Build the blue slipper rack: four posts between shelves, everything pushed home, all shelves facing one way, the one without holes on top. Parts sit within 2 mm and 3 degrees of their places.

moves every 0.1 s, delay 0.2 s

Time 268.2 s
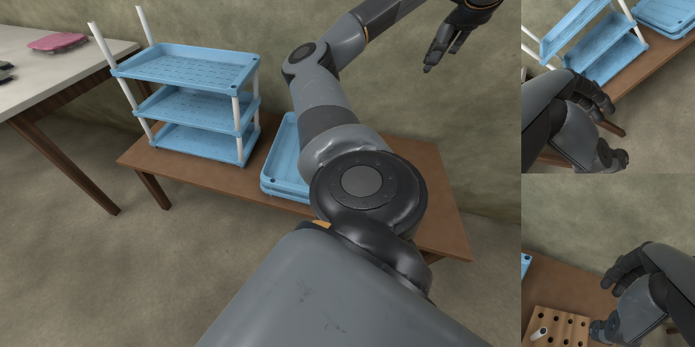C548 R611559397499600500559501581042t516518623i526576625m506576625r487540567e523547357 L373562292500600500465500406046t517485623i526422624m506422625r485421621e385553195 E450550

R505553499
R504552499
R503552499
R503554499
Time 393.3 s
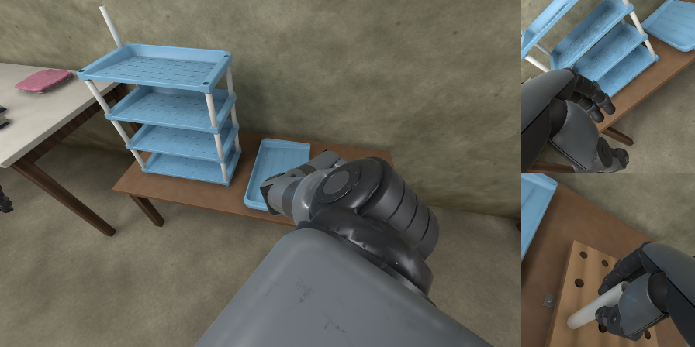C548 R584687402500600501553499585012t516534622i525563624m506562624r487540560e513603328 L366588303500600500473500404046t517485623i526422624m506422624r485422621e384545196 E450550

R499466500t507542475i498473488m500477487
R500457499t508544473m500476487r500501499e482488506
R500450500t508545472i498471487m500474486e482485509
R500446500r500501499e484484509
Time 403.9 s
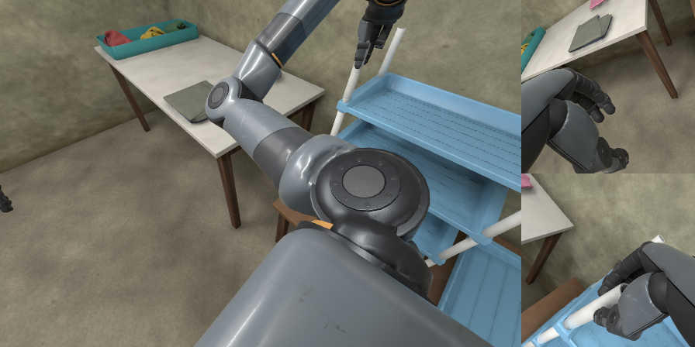C548 R562550393502600502547497588012t517532623i525562624m506560624r486543556e487554344 L366587303500600500473500404046t517485623i526422624m506422624r485422621e384545196 E450550

R500503500t500499500i500501500m500501500
R500505500t500499500i500501500m500501500
R500505500501500500500t500499500i500502500m500502500
R500508500503500499500t500499500i500502500m500502500
R500511500504500498500t500494500i501505500m500506500r500499502
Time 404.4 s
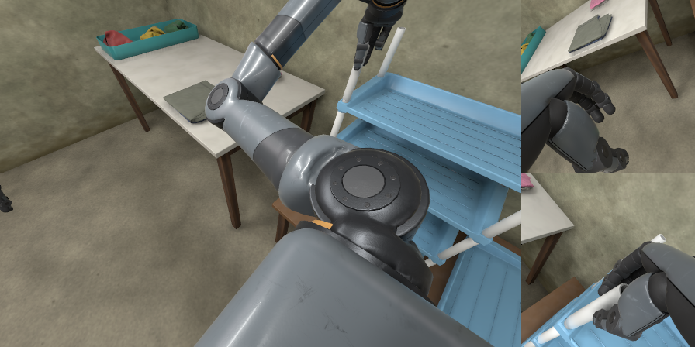C548 R562551393502600502547497588017t517530624i525564625m506562624r486543556e487555344 L366587303500600500473500404046t517485623i526422624m506422624r485422621e384545196 E450550

R500515500506500497500t500488500i501511500m500511500r500498506
R500517501507500497500t500489500i501511500m500511500r500498507
R500516501506500497500i501506500m500508500r500498507
R500514501505500498500r500499505
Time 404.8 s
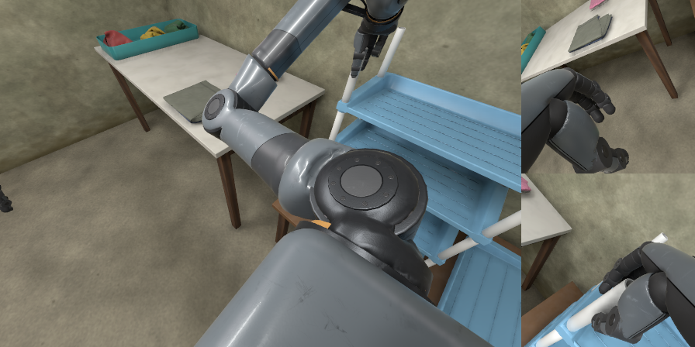C548 R562557394505599510547489588033t517522624i526572625m506571624r487542559e484562340 L366587303500600500473500404046t517485623i526422624m506422624r485422621e384545196 E450550

R500514500
R500513500r500500502
R500514499
R501516501499500500500
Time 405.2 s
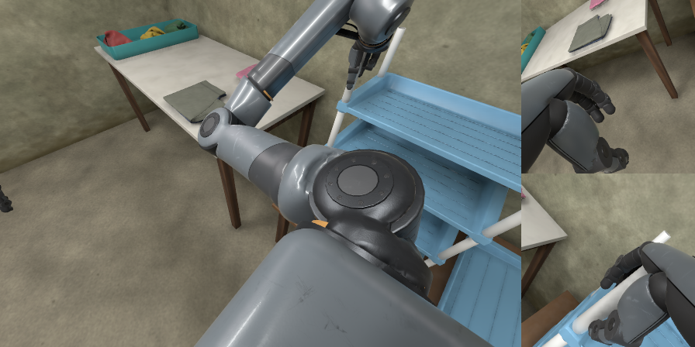C548 R562562395508598516547482587042t517517624i526576625m506576624r487540566e482566337 L366587303500600500473501404046t517485623i526422624m506422624r485422621e384545196 E450550

R501517502
hold
hold
R501502502
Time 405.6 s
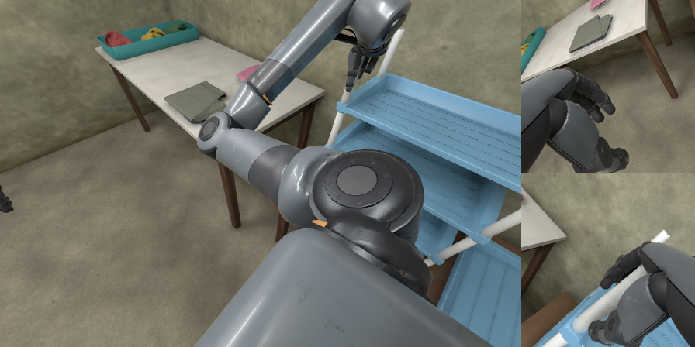C548 R562562395509598517547481586043t517517624i526576625m506576624r487540566e482567338 L366588303500600501473501404046t517485623i526422624m506422624r485422621e385545197 E450550

R500486501
R501467501497500501500
R500450499495500502500
R500443497494500503500
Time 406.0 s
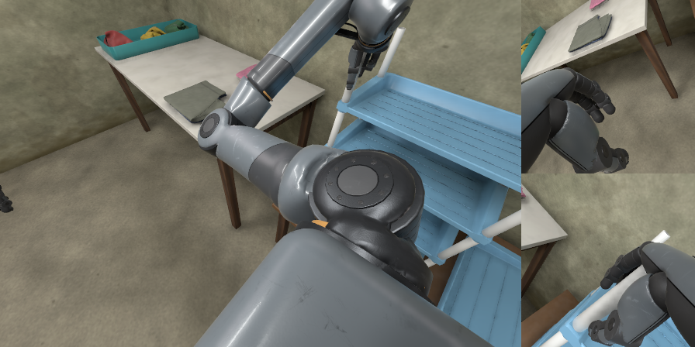C549 R561558394508599514547484587043t517517624i526576625m506576624r487540566e483562339 L366587303500600500473500404046t517485623i526422624m506422624r485422621e384545195 E450550

R502443498493500504500
R505445499493501504500e515442510
R508448499494501504500e510433500
R512456496497501503500e510443496
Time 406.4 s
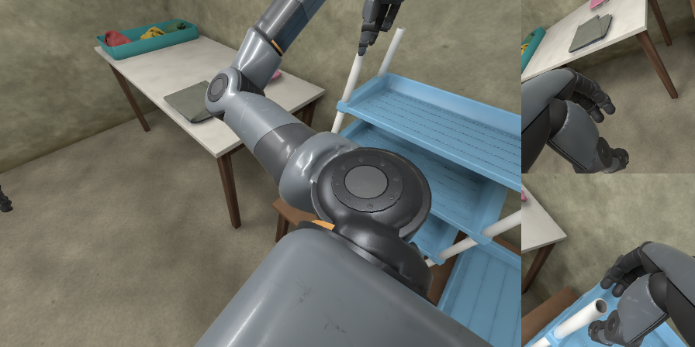C548 R562535393503600504548495588043t517517624i526576625m506576624r487540566e490540347 L366587303500600500473501404046t517485623i526422624m506422624r485422621e384545196 E450550

R516467493499502501500e513463498
R512482495
hold
hold
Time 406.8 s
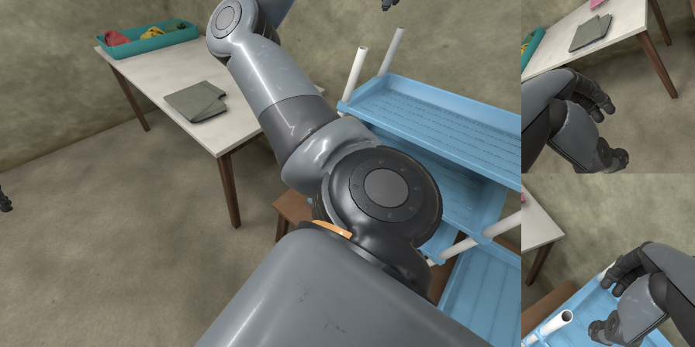C548 R566518392499600500549501587043t517517624i526576625m506576624r487540566e494524346 L366587303500600500473501404046t517485623i526422624m506422624r485422621e384545196 E450550

hold
hold
hold
hold
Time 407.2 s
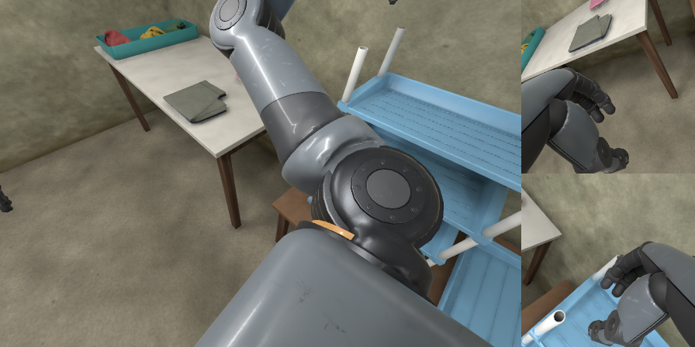C548 R568517391500600500550500587043t517517624i526576625m506576624r487540566e495523345 L366587303500600500473500404046t517485623i526422624m506422624r485422621e384545195 E450550

R500500500
hold
hold
hold
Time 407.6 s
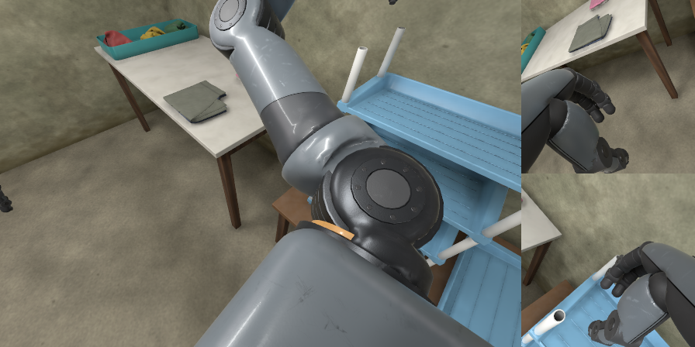C548 R567517391500600500550500587043t517517624i526576625m506576624r487540566e495523346 L366587303500600500473500404046t517485623i526422624m506422624r485422621e384545196 E450550

hold
B496500497
B488500491
B479500485
B471501479
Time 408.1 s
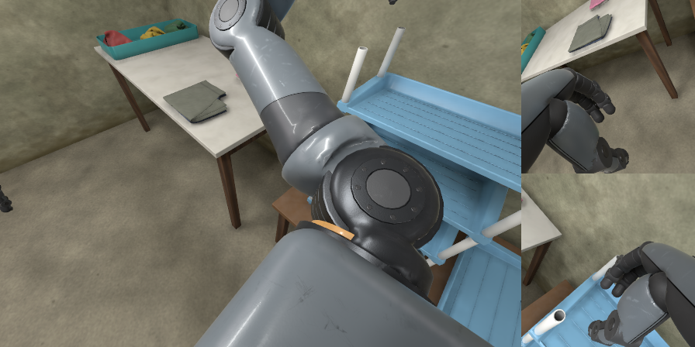C549 R567517391500600500550500587043t517517624i526576625m506576624r487540566e497523345 L366588303501600500473500404046t517485623i526422624m506422624r485422621e386545195 E450550

R506499496 B463501474
L503498499 B456501469
B450501465
B444502460
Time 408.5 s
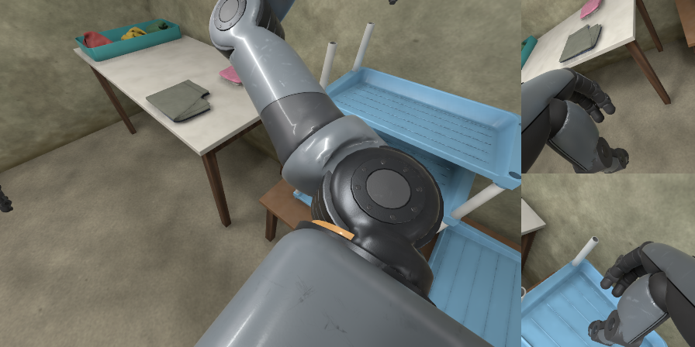C548 R568517391500600500550500587043t517517624i526576625m506576624r487540566e498523344 L366587303500600500473500404046t517485623i526422624m506422624r485422621e386545195 E450550

L501499500 B439503456
R503500498 B435503453
B433503453
B431503452
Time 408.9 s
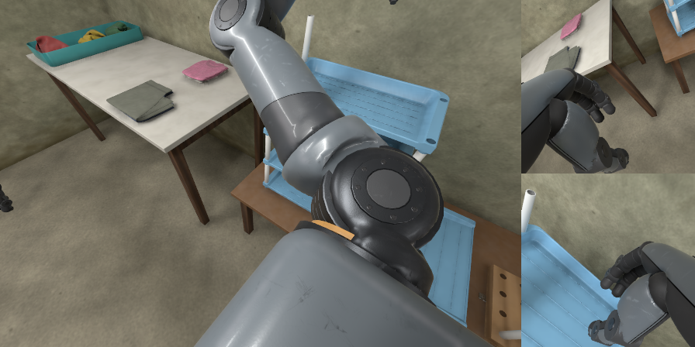C548 R568517391500600500550500587043t517517624i526576625m506576624r487540566e500523343 L366588303500600500473500404046t517485623i526422624m506422624r485422621e387545196 E450550

B429503450
B429503449
R501499499 B431503450
B433503452
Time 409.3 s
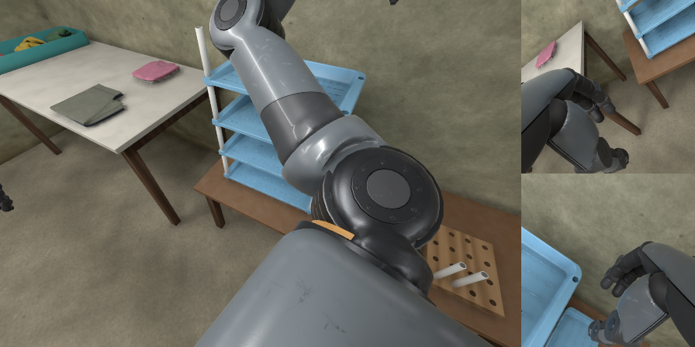C548 R568517391500600500550500587043t517517624i526576625m506576624r487540566e500523343 L366587303500600500473500404046t517485623i526422624m506422624r485422621e387545196 E450550

B436503454
B441503458
B446502462
B452502468
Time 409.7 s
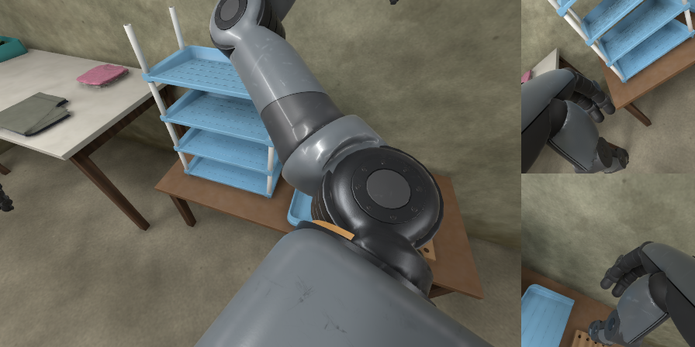C548 R568517391500600500550500587043t517517624i526576625m506576624r487540566e499522344 L366587303500600500473500404046t517485623i526422624m506422624r485422621e386545196 E450550

R497500501 B458502472
R497500501 L498501500 B466501476
B474501483
R496500501 L497502499 B482501488
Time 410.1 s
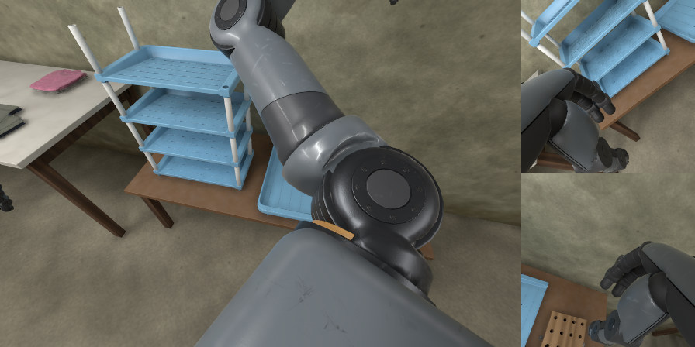C548 R568517391499600500550500587043t517517624i526576625m506576624r487540566e496523345 L366587303500600500473500404046t517485623i526422624m506422624r485422621e385545196 E450550

B491501493
hold
R497500502
hold
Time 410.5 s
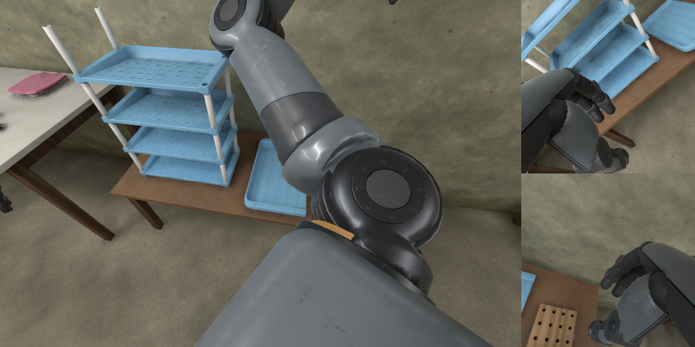C548 R567517391499600500550500587043t517517624i526576625m506576624r487540566e494523346 L365587303500600501473500404046t517485623i526422624m506422624r485422621e384545196 E450550

L501499500
hold
hold
hold
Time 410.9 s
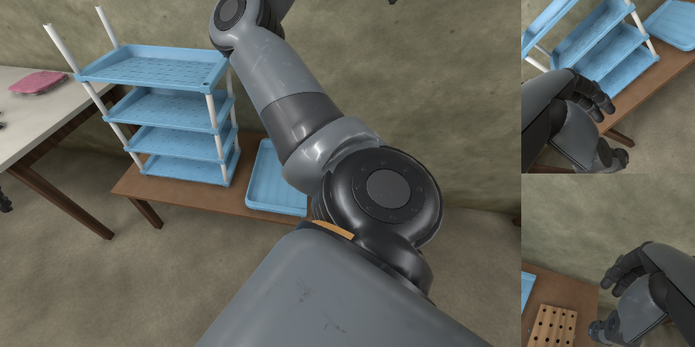C548 R567517391500600500550500587043t517517624i526576625m506576624r487540566e495523346 L366587303500600500473500404046t517485623i526422624m506422624r485422621e384545196 E450550

hold
hold
hold
R513506493500503500500 B500500500
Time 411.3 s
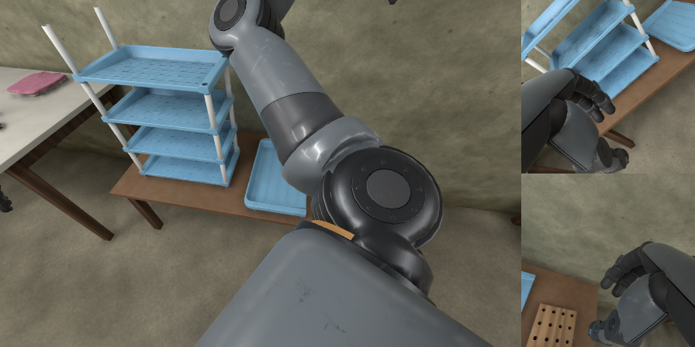C548 R567517391500600500550500587043t517517624i526576625m506576624r487540566e495523346 L366587303500600500473500404046t517485623i526422624m506422624r485422621e384545195 E450550

R525514487500507500500
R531527485500509500500
R530538486500508500500
R525546488500507500500
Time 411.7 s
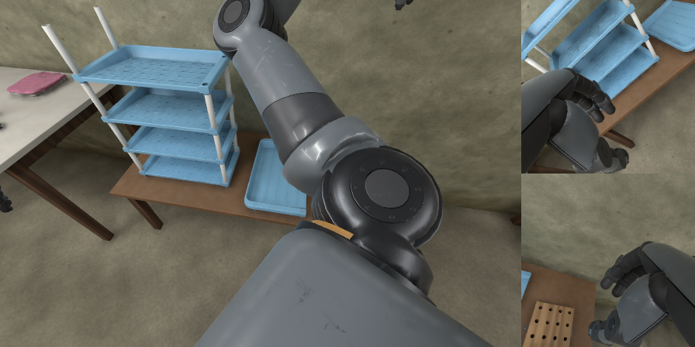C548 R574521388500600500555500583043t517517624i526576625m506576624r487540566e497526348 L366587303500600500473501404046t517485623i526422624m506422624r485422621e384545196 E450550

R520549490500507500500
R516551491499506500500
R513552492499506500500
R511552494500505499500
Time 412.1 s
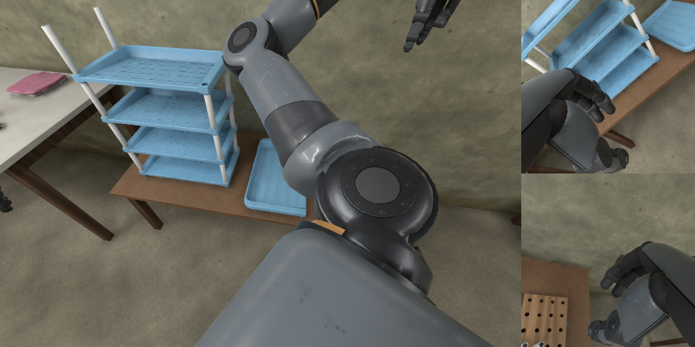C548 R584542383499600500564500577043t517517624i526576625m506576624r487540566e497537350 L366587303500600500473500404046t517485623i526422624m506422624r485422621e384545195 E450550

R510553495500505499500e491525496
R508553495500504500500e493523496
R507553496500504500500e493525495
R506553496500504500500
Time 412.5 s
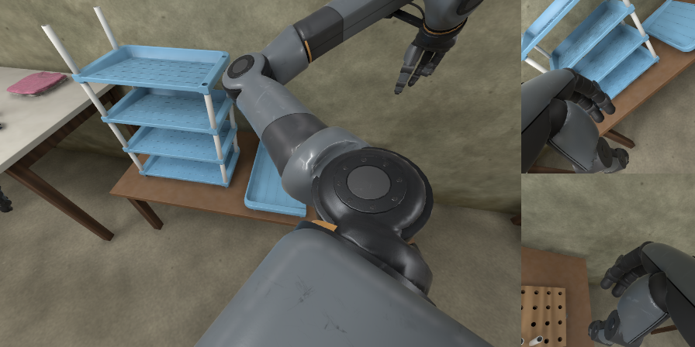C548 R589565380500600500570500572043t517517624i526576625m506576624r487540566e494549349 L366587303500600500473500404046t517485623i526422624m506422624r485422621e384545195 E450550

R506553497500504500500
R505554497500503500500
R505553497500503500500
R504554498500503499500
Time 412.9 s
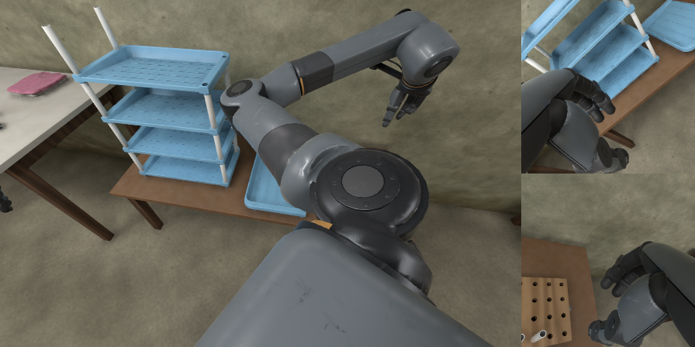C548 R592588379499600500574500568043t517517624i526576625m506576624r487540566e492560346 L366587303500600500473500404046t517485623i526422624m506422624r485422621e384545196 E450550

R503554498499503499500
R503554498500503500500
R503553498500503500500e501519493
R502553498500503500500e501518493
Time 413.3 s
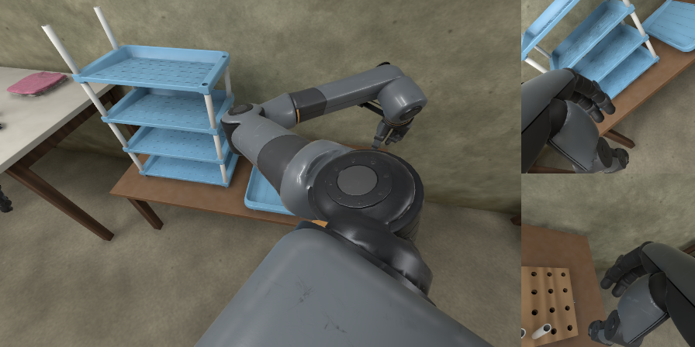C548 R594612378500600500576500564043t517517624i526576625m506576624r487540566e492570343 L366587303500600500473500404046t517485623i526422624m506422624r485422621e384545196 E450550

R502554499500503500500e503520492
R502554499500502500500e505522491
R502554499500502500500e506521491
R501554499500502499500e507521491
